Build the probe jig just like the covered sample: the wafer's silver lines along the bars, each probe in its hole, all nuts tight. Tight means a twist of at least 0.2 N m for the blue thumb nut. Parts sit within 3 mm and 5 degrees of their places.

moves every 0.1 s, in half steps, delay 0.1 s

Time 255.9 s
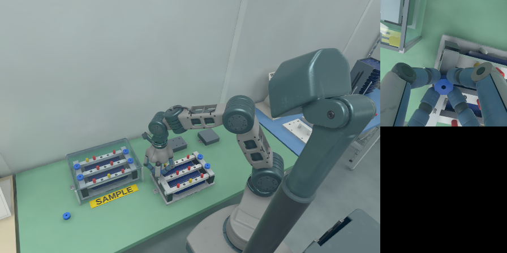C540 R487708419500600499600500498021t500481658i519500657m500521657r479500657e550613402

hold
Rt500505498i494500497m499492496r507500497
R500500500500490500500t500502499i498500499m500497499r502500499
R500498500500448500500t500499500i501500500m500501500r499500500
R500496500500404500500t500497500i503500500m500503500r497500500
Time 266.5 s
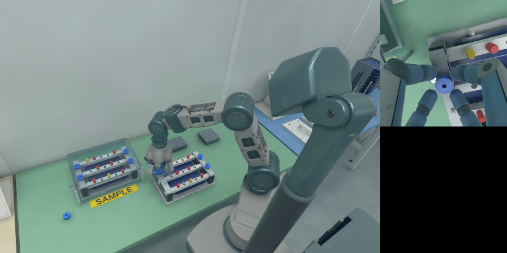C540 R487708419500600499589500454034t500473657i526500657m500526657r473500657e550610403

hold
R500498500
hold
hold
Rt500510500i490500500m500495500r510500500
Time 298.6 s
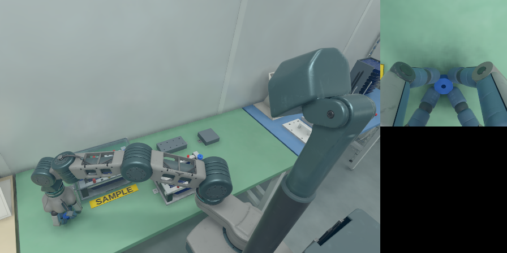C540 R403727372500600500400500499022t500479658i521500658m500521658r479500658e474648376

R500490500
R500468500m500491496
R500450500r509500496e506488501
R500442500
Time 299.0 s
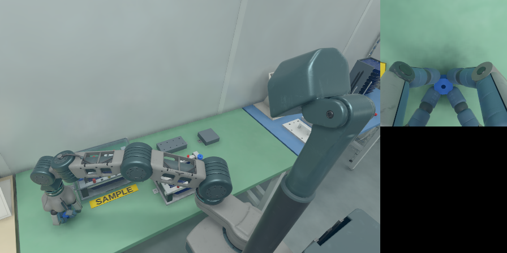C540 R403723372500600500400500499021t500480657i520500657m500520657r480500657e475646376

R500440500
R500438500
R500438500
R500440500
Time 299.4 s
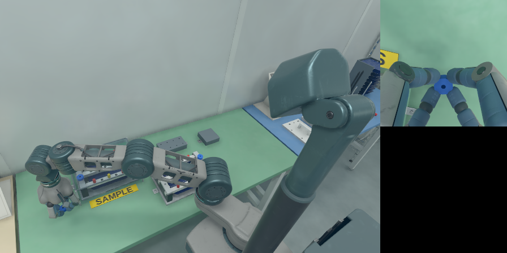C540 R403712372500600500400500499021t500480657i520500657m500520657r480500657e476643376

R502440502500498500500
R504436501500496500500e505464489
R528444511500478500500e529440503
R563460522500450500500e562424527
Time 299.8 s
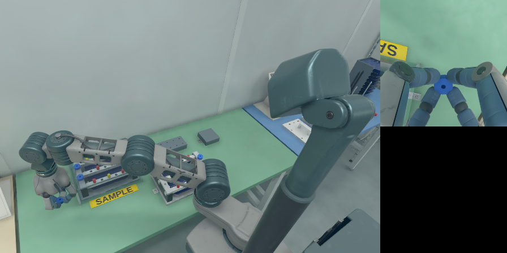C540 R404699372500600500400500498021t500480657i520500657m500520657r480500657e476637375

R595476537500424500500
R616492544500408498500
R624504545500400498500
R627508547500398498500
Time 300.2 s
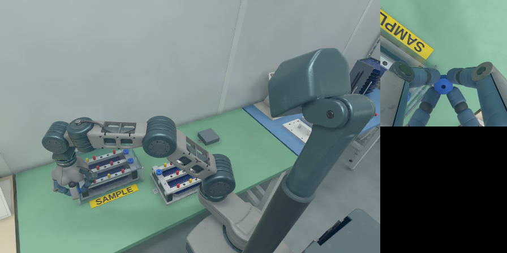C540 R421693379499600500413499450021t500480657i520500657m500520657r480500657e494622382

R629508548500396498500
R629508546500396498500
R629508546500396498500
R627508547500396498500
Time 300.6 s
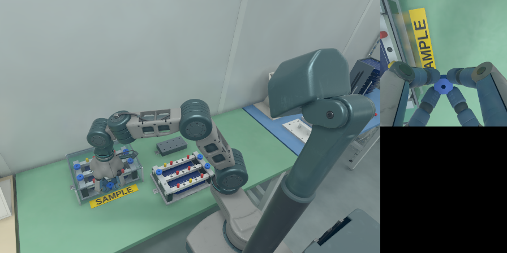C540 R451695390499600500480500402021t500480657i520500657m500520657r480500657e525609393

R627508547500396498500
R627508547500396498500
R623512545500400498500
R616518544502406498500
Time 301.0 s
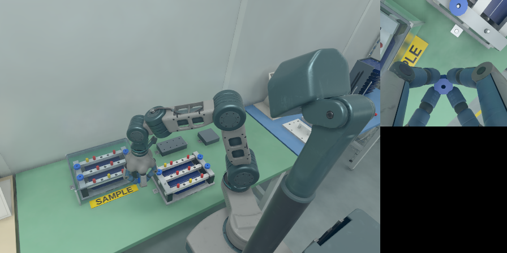C540 R475697398499600500544500410021t500480657i520500657m500520657r480500657e543605396

R593528535502424498500
R555540519500454498500
R523538507500480498500
R506522503
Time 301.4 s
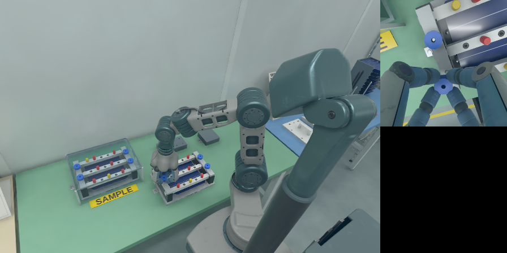C540 R494703405499600500584500446021t500480657i520500657m500520657r480500657e557602398

hold
R498500500500500500500
hold
hold
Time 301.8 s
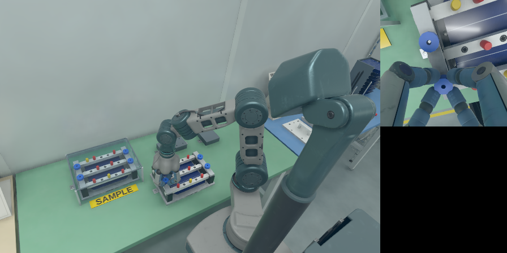C540 R495706405500600500585500448021t500480657i520500657m500520657r480500657e556603398

R500500500500494500500
R500500500500486500500
R500502500500482500500
R500502500500482500500
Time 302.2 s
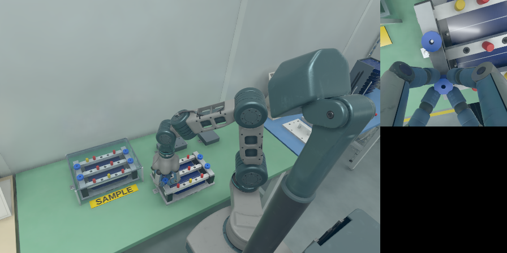C540 R495706405500600500588500452021t500480657i520500657m500520657r480500657e556603398

R500502500500482500500
R500502500500482502500
R500508500500486502500
R500512500500492500500
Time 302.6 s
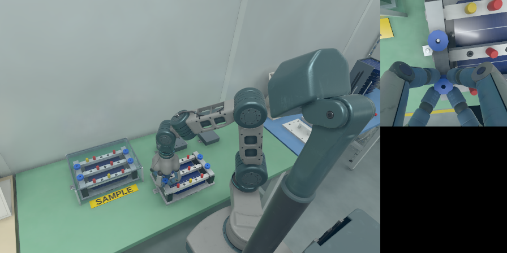C540 R495706405500600500593500464021t500480657i520500657m500520657r480500657e556603398

R500510500
hold
hold
R500508500
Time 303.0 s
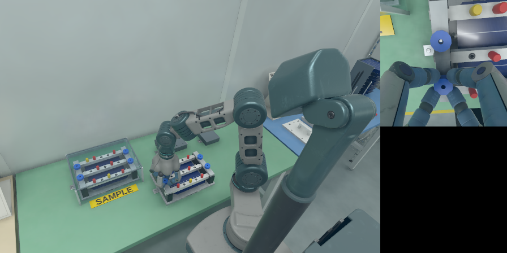C540 R495707405500600500595500468020t500480657i519500657m500519657r480500657e555603398

hold
hold
hold
R500506498
hold
